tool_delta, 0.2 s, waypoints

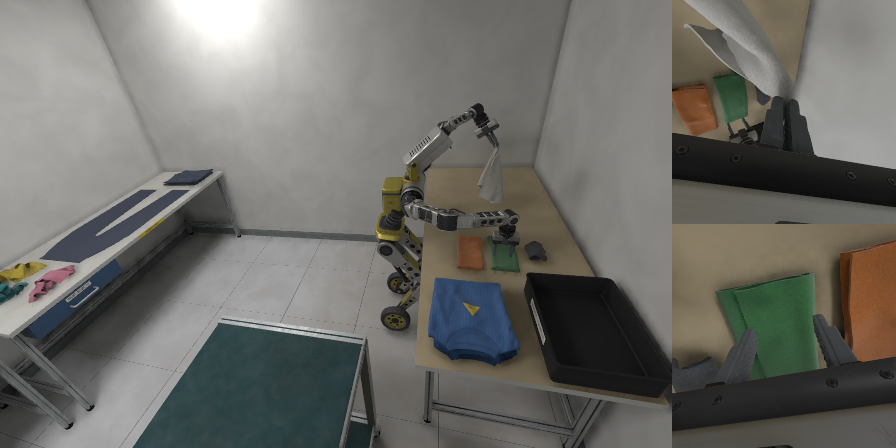R 678 1040 1202, 0 100 0, -96 0 26, 62. L 778 655 1643, 45 81 -38, 75 -57 -33, 4. Base. Camera 1913, -7 54 84, 99 13 0

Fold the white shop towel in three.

R500500500 L492501502500500497498 B500500500
